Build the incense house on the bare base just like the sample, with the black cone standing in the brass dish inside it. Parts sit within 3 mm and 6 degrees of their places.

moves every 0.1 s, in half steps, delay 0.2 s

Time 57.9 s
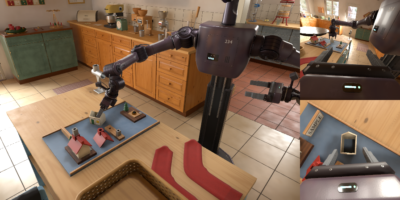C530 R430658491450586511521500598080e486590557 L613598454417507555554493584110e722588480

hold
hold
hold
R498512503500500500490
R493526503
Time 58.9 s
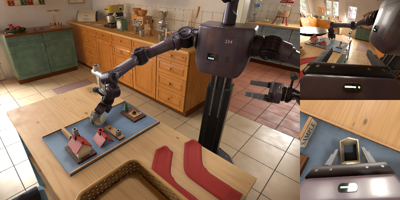C530 R424667492448584517530500595070e488593550 L613598454417507555554493584110e722588480

hold
R503498502
hold
hold
hold
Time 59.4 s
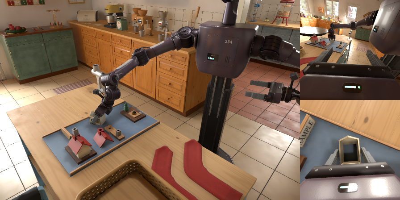C530 R424669492448584516530500595070e488593550 L614598454417507555554493584110e722588480

R501498503500500500479
hold
R502498501
hold
hold
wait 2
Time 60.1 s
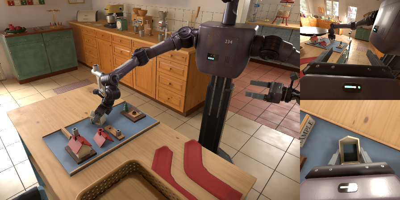C530 R424669492448584516530500595057e488593550 L613598454417507555554493584110e722588480

R502498501500500500490
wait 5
R501488503500496500500
R503478502500490500500
R507476500500476500500
R514478500498460499500
R524480504498448499500
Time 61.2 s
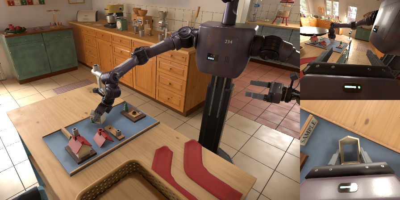C530 R424666492447584513524500597057e487593552 L613598454417507555554493584110e722588480

R534478506497442498500
R542480506497438498500
R546480506499438497500
R549482506499438497500
R551482507498438496500
